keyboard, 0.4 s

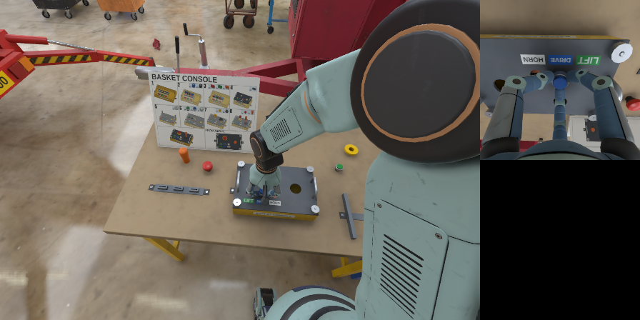R 76 617 307, 3 100 0, -82 2 57, 22, tips 0 -19 146, 17 10 146, -17 9 146. Base. Camera 701, 0 82 57, 100 0 0

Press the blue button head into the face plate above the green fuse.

> f7 x15
